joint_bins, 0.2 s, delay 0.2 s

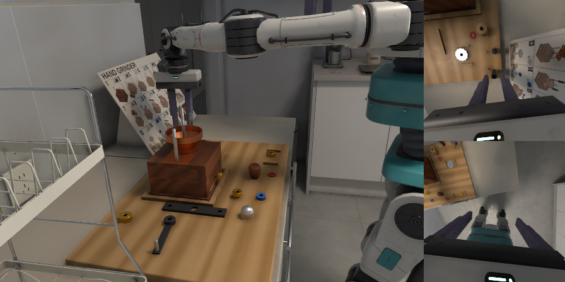R joints 128 13 -84 99 -51 97 -90, 305 7 347, 0 0 -100, 0 -100 0, 128. L joints 87 28 -90 51 89 -87 -44, 616 275 78, 0 0 -100, 92 40 0, 33. Torso joints 393. Base. Camera -36 998 415, 56 -74 -38, -81 -58 -5

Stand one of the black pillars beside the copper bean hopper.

128 128 128 128 128 128 128 255 127 128 128 127 128 129 128 1 128 128 128 128
